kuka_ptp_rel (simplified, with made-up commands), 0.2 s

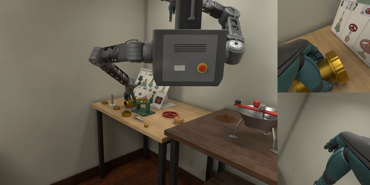R joints 125 16 -75 93 57 -102 80, 517 14 694, 52 1 -85, 84 -19 51, 96, tips 15 -12 123, 21 106 124, 4 106 125, -13 107 122. L joints 83 52 -122 95 -155 41 -53, 598 294 41, 19 -30 -94, -83 -55 0, 50, tips 16 -16 124, 20 -81 125, 3 -80 125, -13 -80 122. Torso joints 405. Base. Camera -1128 220 564, 97 1 -25, 1 -100 0

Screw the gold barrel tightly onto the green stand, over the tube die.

L: PTP_REL {A1 1.78, A2 0.98, A3 0.14, A4 1.68, A5 1.89, A6 0.92, A7 -1.80}
L: GRIP(35.4)
